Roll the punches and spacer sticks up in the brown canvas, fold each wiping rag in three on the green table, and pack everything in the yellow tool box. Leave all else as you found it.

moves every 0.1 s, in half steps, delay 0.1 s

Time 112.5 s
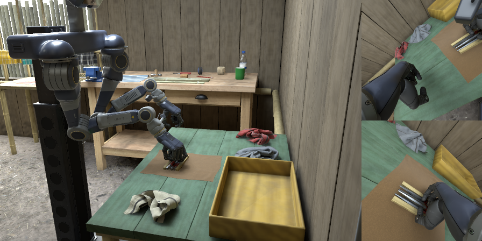C518 R488646555499600500593501464010t517529607i518564608m507544568r490540560l478540554e387608569 L485629618500600500404500527011t517471607i517435608m506456574r490460566l479461559e397616612

Rm500500503r500500502l500500503
Rr500500502l501500502
Rm500500501r500500502
Rr500500502l501500501
Rr500500502
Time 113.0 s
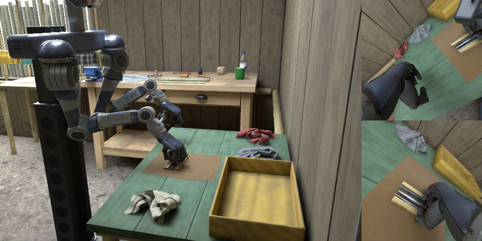C518 R488646555499600500593501464010t517529606i518565608m507543574r490540565l479539559e387608569 L485629618500600500404500527011t517471607i517435608m506456574r490460566l479461559e397616612

hold
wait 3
Le497504518
Le495504528
Le497504527
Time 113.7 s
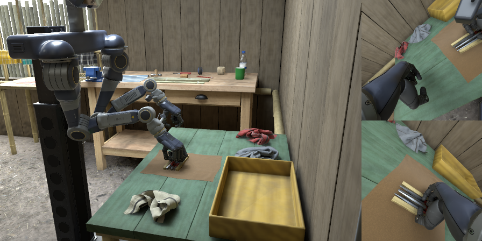C518 R488646555499600500593501464010t517529606i518565608m507543574r490540566l479539559e387609569 L485629618500600500404500527011t517471607i517435608m506456574r490460566l479461559e396616614

Le498504523
Re501508486
Re502518472
R499500498e504522465
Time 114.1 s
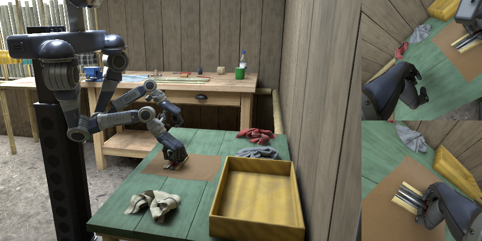C518 R488646555500600500593500464010t517529606i518565608m507543574r490540566l479539559e387609568 L485629619500600500404500527011t517471607i517435608m506456574r490460566l479461559e396617618

Re503514476
R497498500 L497498497e498500507
R498492501e501494510 L495500491e494498508
R498482501 L491500484497500500500e488496505
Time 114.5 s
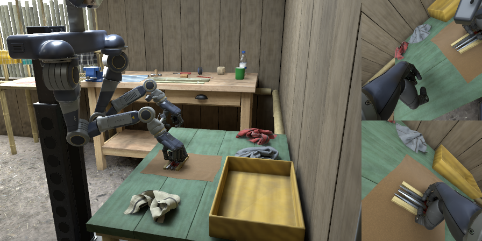C518 R488645555499600500593501464010t517529606i518565608m507543574r490540566l479539559e387612564 L485629618500600500404500527011t517471607i517435608m506456574r490460566l479461559e395617619

R497474500 L489502475e484494500
R496468498 L488502468497500500500
R488468492502500499500 L487502464497500500500
R476470484502498499500 L485502465496500501500
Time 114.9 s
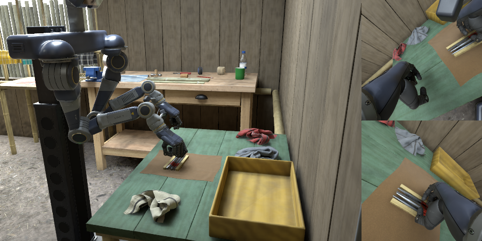C518 R488640555500600500593500464010t517529606i518565608m507543574r490540566l479539559e388610566 L483630612500600498404500527011t517471607i517435608m506456574r490460566l479461559e393616619

R455476473503496500500 L485502465
R437482465504494499500 L487502464497500500500
R426486458506492498500 L487502464497500500500
R425484454506492498500 L485504465496500501500
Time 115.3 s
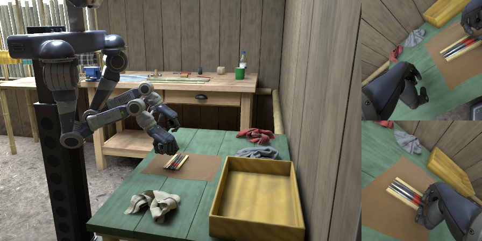C518 R477635549501600503594500467010t517529606i518565608m507543574r490540566l479539559e381613560 L481630605499600496404500527011t517471607i517435608m506456574r490460566l479461559e389614620

R431484457504492499500e436492479 L487502466
R439490466504494499500e444484496 L489502472497500500500
R455494476503496500500e459488496 L491502481
R475496487e481496490 L495500491498500501500
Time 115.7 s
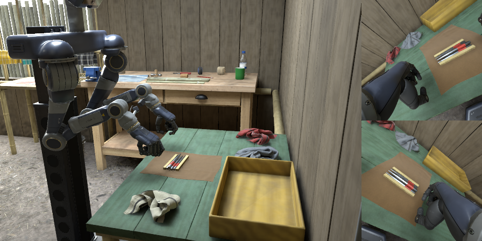C518 R463633541503600507596499472010t517529606i518565608m507543574r490540566l479539559e365612554 L478631597499600494404500527011t517471607i517435608m506456574r490460566l479461559e385613621

R491498492e495500491 L499500496
hold
hold
R498500501500498500500
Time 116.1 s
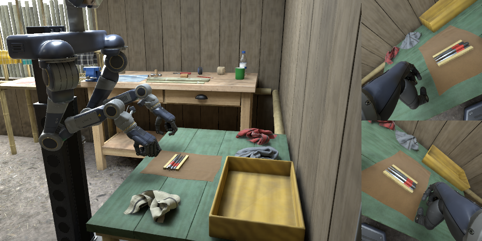C518 R462632540502600507596500472010t517529606i518565608m507543574r490540566l479539559e365612553 L478631597498600493404500527011t517471607i517435608m506456574r490460566l479461559e386613621

hold
R498500501500500500500
Lt500501501i500499502m500500501
Lt501507509i499491511m499499511r500501505l500500501
Lt502518517i500477517m498491532r499499525l501502514
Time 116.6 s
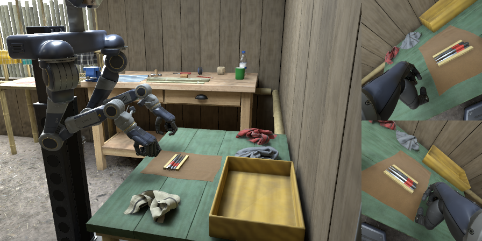C518 R462632540502600507596500473010t517529606i518565608m507543574r490540566l479539559e365612553 L478631597498600493404500527014t517473609i517432612m506457577r490460567l479461560e386613621

Lt500530516i502468513m498462547r497474550l499490538
Lt499530508i504474505m498441537r498442549l494458547
Lt498522500m500448517r499441529l492436528
Lt497511498i502493499m500471502r500458506
